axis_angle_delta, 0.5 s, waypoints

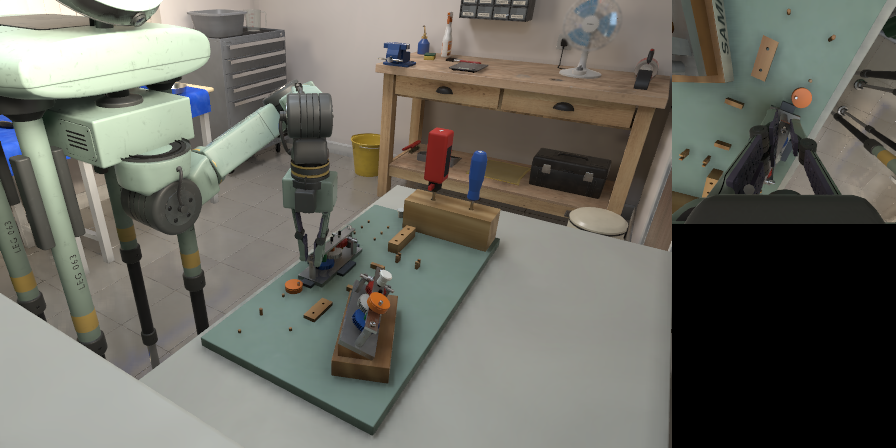R 514 80 936, 0 0 -100, -92 -39 0, 15. Base. Camera 941 -519 1384, -47 75 -47, 84 54 1

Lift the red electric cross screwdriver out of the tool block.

position: 0.6 4.9 3.4
